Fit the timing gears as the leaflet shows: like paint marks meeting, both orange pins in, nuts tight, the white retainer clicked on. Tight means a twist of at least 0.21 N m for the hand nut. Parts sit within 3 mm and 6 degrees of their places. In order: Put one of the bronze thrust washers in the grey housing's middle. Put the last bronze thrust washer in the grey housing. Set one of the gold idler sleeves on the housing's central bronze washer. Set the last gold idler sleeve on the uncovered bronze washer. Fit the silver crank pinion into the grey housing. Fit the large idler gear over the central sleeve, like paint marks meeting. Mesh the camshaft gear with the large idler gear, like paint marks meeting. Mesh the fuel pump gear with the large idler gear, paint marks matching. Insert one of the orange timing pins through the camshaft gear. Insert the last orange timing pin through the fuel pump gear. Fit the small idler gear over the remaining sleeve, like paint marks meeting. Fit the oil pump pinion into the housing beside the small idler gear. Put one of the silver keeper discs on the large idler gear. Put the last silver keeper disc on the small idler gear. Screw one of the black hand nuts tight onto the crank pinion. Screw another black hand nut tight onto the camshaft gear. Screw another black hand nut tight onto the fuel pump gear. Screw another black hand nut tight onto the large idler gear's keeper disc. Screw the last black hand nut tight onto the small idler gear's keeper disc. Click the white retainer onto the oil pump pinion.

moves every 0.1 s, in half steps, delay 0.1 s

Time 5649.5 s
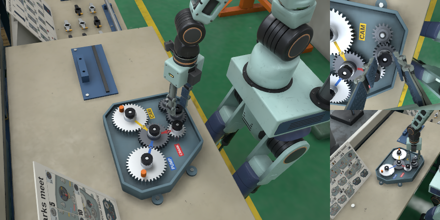C549 R524679410500600500572500570041e570534417

hold
hold
hold
R500500500500500500478
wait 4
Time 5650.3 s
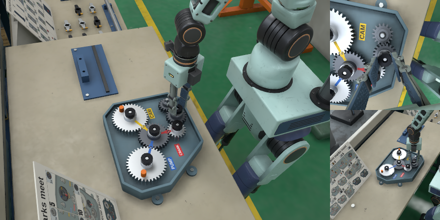C549 R524679410500600500572500570032e570534417

hold
hold
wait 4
R500500500500500500514
R500500500500500500509
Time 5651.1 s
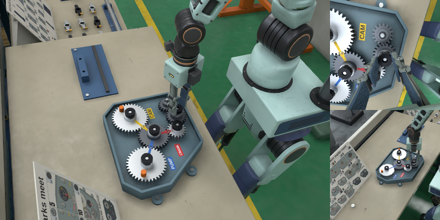C549 R524679410500600500572500570031e570534417

hold
hold
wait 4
R500500500500500500478
hold
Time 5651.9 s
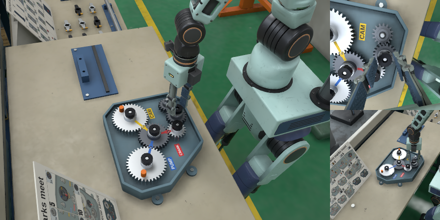C549 R524679410500600500572500570041e570534417

hold
hold
hold
hold
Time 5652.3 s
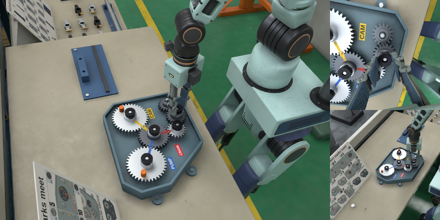C549 R524679410500600500572500570032e570534417

hold
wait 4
R500500500500500500515
R500500500500500500509
hold
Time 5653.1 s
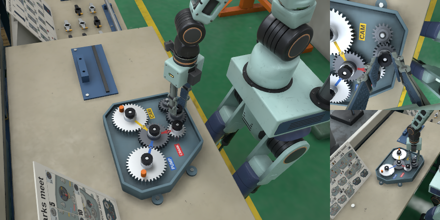C549 R524679410500600500572500570032e570534417

hold
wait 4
R500500500500500500478
hold
hold
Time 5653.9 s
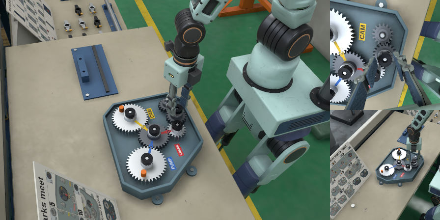C549 R524679410500600500572500570039e570534417

hold
hold
hold
hold
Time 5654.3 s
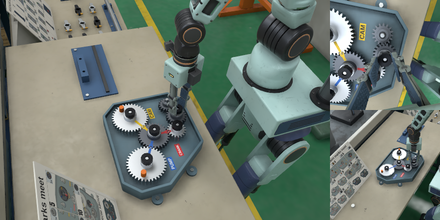C549 R524679410500600500572500570031e570534417

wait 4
R500500500500500500515
R500500500500500500509
hold
hold
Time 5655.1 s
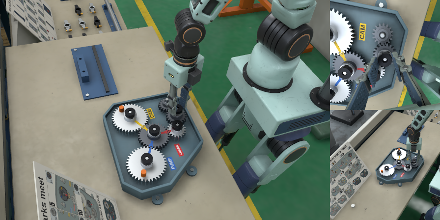C549 R524679410500600500572500570039e570534417

hold
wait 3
R500500500500500500478
hold
hold
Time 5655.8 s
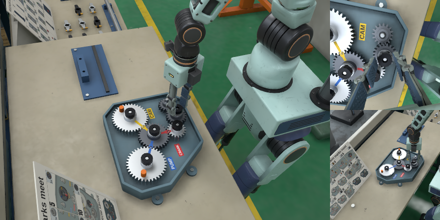C549 R524679410500600500572500570037e570534417

hold
hold
hold
hold
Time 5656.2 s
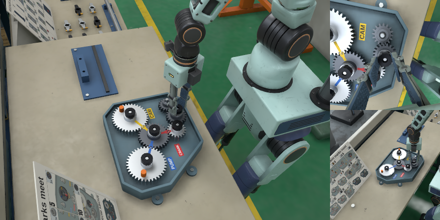C549 R524679410500600500572500570031e570534417

hold
hold
hold
hold
R500500500500500500515
R500500500500500500509
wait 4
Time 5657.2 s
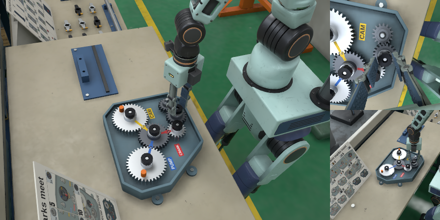C549 R524679410500600500572500570041e570534417

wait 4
R500500500500500500478
hold
hold
hold
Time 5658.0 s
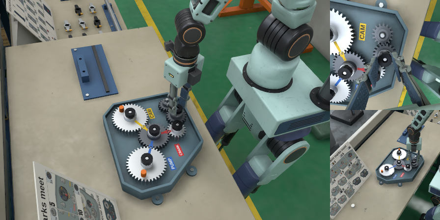C549 R524679410500600500572500570032e570534417

hold
hold
hold
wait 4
R500500500500500500515
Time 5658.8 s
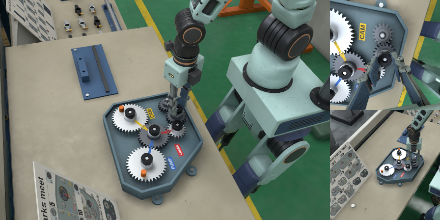C549 R524679410500600500572500570031e570534417

R500500500500500500509
hold
hold
hold
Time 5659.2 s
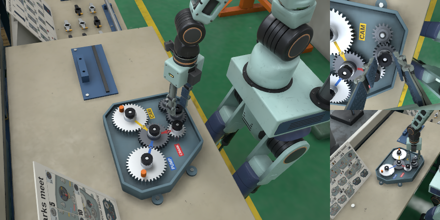C549 R524679410500600500572500570041e570534417

hold
hold
hold
R500500500500500500478
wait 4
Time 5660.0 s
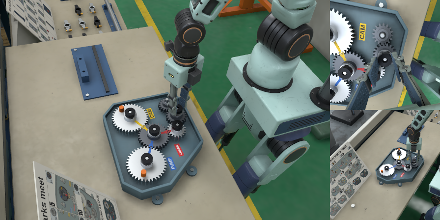C549 R524679410500600500572500570032e570534417

hold
hold
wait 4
R500500500500500500515
R500500500500500500509
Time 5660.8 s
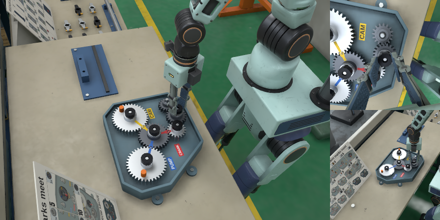C549 R524679410500600500572500570031e570534417

hold
hold
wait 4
R500500500500500500478
hold
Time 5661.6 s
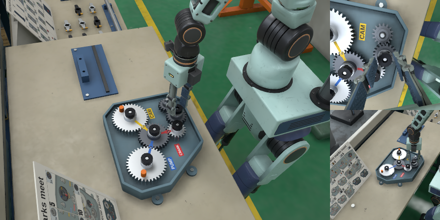C549 R524679410500600500572500570041e570534417

hold
hold
hold
hold
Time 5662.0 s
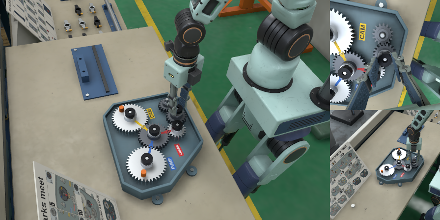C549 R524679410500600500572500570032e570534417

hold
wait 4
R500500500500500500515
R500500500500500500509
hold
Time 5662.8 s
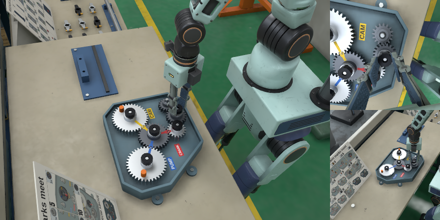C549 R524679410500600500572500570032e570534417

hold
hold
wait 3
R500500500500500500478
hold
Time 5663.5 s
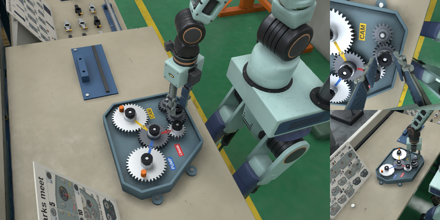C549 R524679410500600500572500570041e570534417

hold
hold
hold
hold
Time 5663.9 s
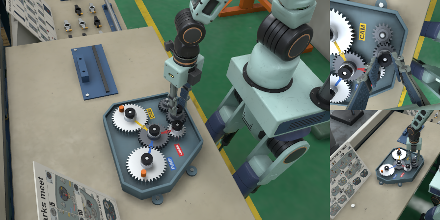C549 R524679410500600500572500570032e570534417

hold
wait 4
R500500500500500500515
R500500500500500500509
hold
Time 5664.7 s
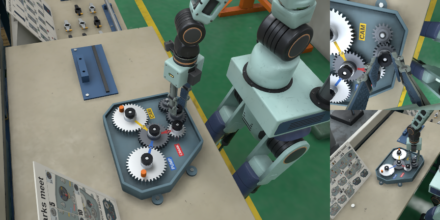C549 R524679410500600500572500570034e570534417

hold
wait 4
R500500500500500500478
hold
hold
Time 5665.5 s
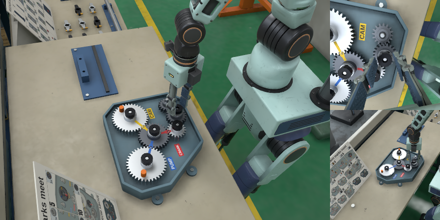C549 R524679410500600500572500570038e570534417

hold
hold
hold
hold
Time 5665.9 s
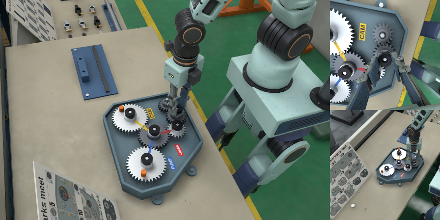C549 R524679410500600500572500570031e570534417

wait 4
R500500500500500500515
R500500500500500500509
hold
hold
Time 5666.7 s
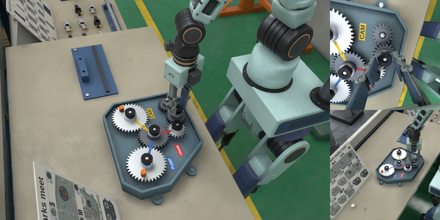C549 R524679410500600500572500570042e570534417

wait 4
R500500500500500500478
hold
hold
hold
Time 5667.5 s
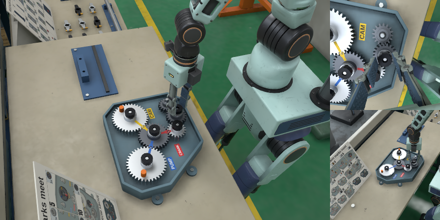C549 R524679410500600500572500570033e570534417

hold
hold
hold
hold
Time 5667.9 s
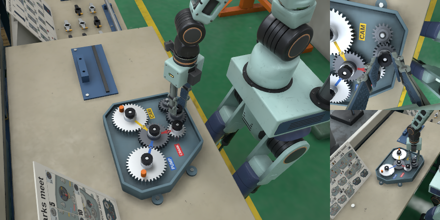C549 R524679410500600500572500570031e570534417

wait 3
R500500500500500500514
R500500500500500500509
hold
hold
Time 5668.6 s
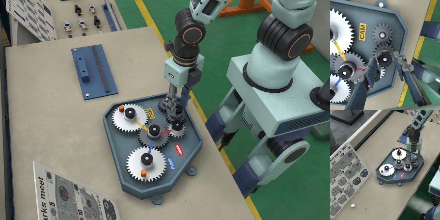C549 R524679410500600500572500570040e570534417

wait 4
R500500500500500500478
hold
hold
hold
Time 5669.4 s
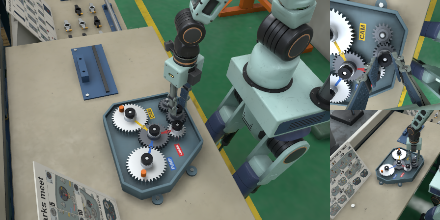C549 R524679410500600500572500570032e570534417

hold
hold
hold
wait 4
R500500500500500500515
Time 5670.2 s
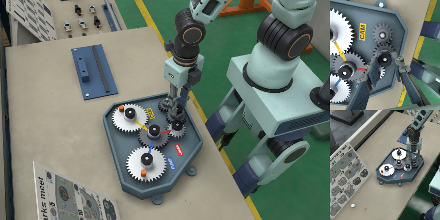C549 R524679410500600500572500570031e570534417

R500500500500500500509
hold
hold
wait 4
R500500500500500500478
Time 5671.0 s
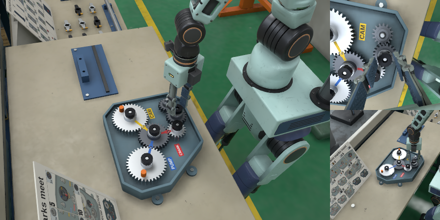C549 R524679410500600500572500570041e570534417

hold
hold
hold
hold
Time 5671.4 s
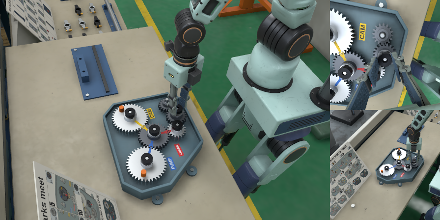C549 R524679410500600500572500570032e570534417

hold
hold
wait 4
R500500500500500500514
R500500500500500500509
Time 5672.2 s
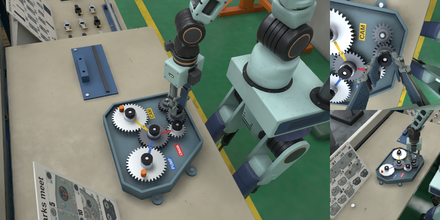C549 R524679410500600500572500570031e570534417

hold
hold
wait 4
R500500500500500500478
hold
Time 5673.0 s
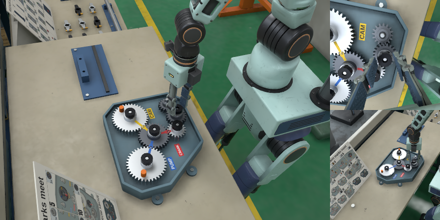C549 R524679410500600500572500570040e570534417

hold
hold
hold
hold
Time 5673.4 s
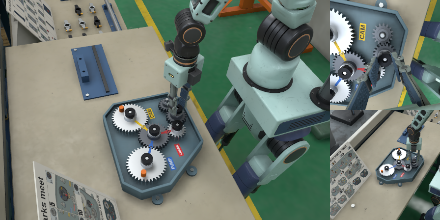C549 R524679410500600500572500570031e570534417

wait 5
R500500500500500500514
R500500500500500500509
hold
hold
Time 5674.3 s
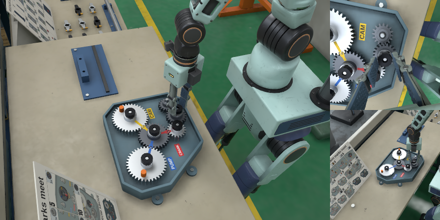C549 R524679410500600500572500570040e570534417

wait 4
R500500500500500500478
hold
hold
hold
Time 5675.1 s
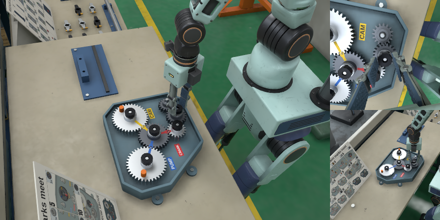C549 R524679410500600500572500570033e570534417

hold
hold
hold
hold
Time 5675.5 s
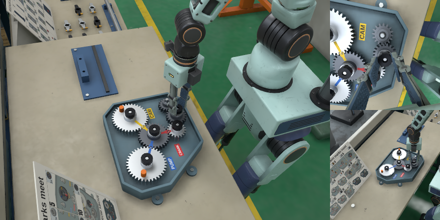C549 R524679410500600500572500570031e570534417

hold
hold
hold
R500500500500500500514
R500500500500500500509
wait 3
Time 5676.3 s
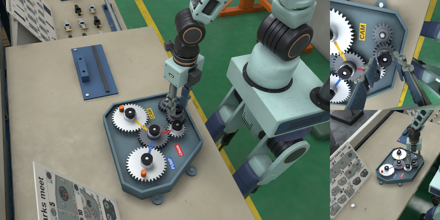C549 R524679410500600500572500570041e570534417

hold
hold
hold
R500500500500500500478
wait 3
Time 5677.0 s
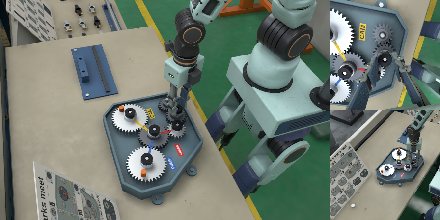C549 R524679410500600500572500570032e570534417

hold
hold
hold
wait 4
R500500500500500500515
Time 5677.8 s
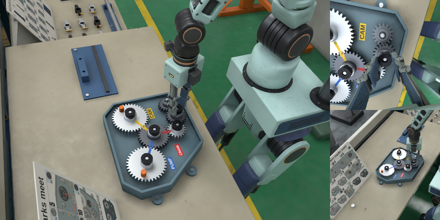C549 R524679410500600500572500570031e570534417

R500500500500500500509
hold
hold
hold
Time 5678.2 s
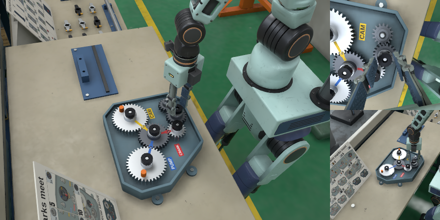C549 R524679410500600500572500570041e570534417

hold
hold
hold
R500500500500500500478
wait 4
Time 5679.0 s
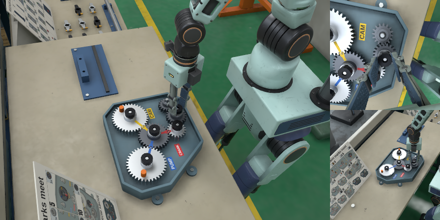C549 R524679410500600500572500570032e570534417

hold
hold
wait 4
R500500500500500500515
R500500500500500500509
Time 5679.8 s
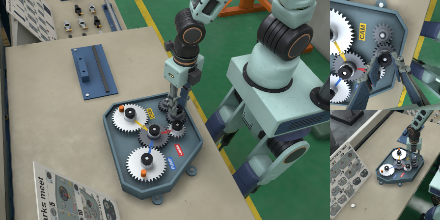C549 R524679410500600500572500570031e570534417

hold
hold
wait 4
R500500500500500500478
hold
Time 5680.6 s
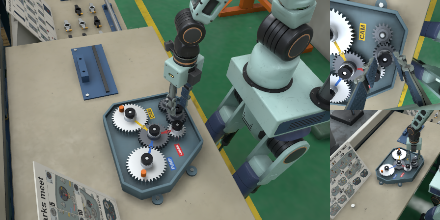C549 R524679410500600500572500570041e570534417

hold
hold
hold
hold
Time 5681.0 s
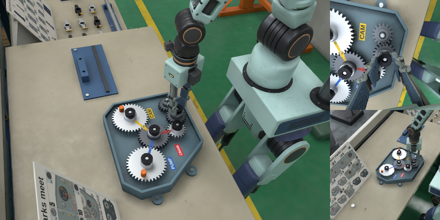C549 R524679410500600500572500570032e570534417

hold
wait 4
R500500500500500500515
R500500500500500500509
hold
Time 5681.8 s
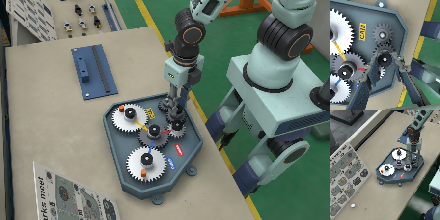C549 R524679410500600500572500570036e570534417

hold
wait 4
R500500500500500500478
hold
hold
